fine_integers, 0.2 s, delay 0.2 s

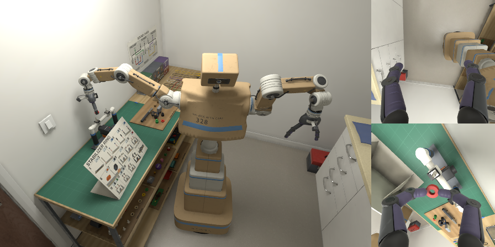R 22 -773 262, 11 10 -99, -81 -57 -14, 20, tips 0 -20 130, 0 17 131. L 223 454 384, 0 0 -100, 0 -100 0, 126, tips 0 75 146, 0 -74 147. Base. Camera 1109 -44 1164, -76 -9 -65, -12 99 1
2173,-77284,26157,-26720,13759,-745,2021,0,-2001,13010,0,1680,13055,22256,45422,38417,31407,-3,-32,12610,0,7453,14603,0,-7407,14654,0,0,0

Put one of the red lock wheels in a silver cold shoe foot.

3524,-78340,24921,-28240,8914,-599,536,0,-1654,12846,0,1184,12856,22276,45372,38430,31419,-2,-32,12610,0,7454,14603,0,-7407,14654,7,2,1
